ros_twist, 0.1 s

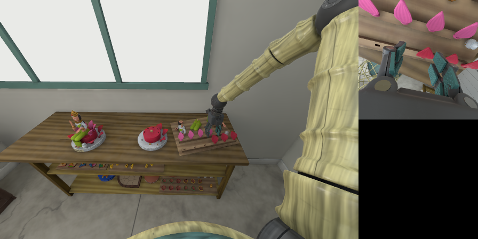R 648 -435 113, -3 1 -100, -13 -99 -1, 62. Base. Head -19 38. Camera 132 -29 701, 75 -25 -61, -32 -95 0

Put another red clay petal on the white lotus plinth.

twist: {linear: {x: -0.036, y: -0.053, z: -0.019}, angular: {x: 0.01, y: 0.01, z: 0.10}}
gripper: {position: 0.062}
cmd_vel: {linear: {x: 0.000, y: 0.000}, angular: {z: 0.00}}
head: {pan: 0.00, tilt: 0.00}
